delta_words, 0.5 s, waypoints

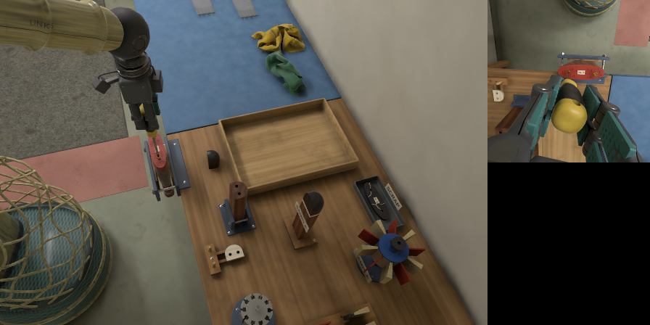R -190 670 540, 0 100 0, -6 0 100, 31. Base. Camera 983, 4 85 53, 100 -5 0

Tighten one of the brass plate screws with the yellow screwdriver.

R down 7 near 1 tipnear 1 cw 69 close 31 B500500500
